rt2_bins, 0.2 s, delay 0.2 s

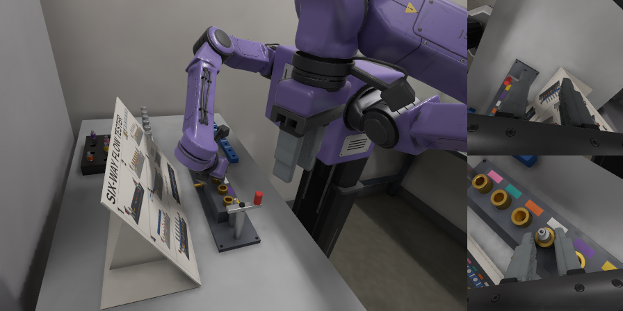R 378 14 84, -46 -47 -76, -71 70 0, 28. L 399 331 330, 0 0 -100, 95 31 0, 41. Base. Camera 631 573 534, -40 -75 -53, -90 42 10

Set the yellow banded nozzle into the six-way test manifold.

0 128 128 140 128 128 128 180 128 128 128 128 128 128 145 128 128 128
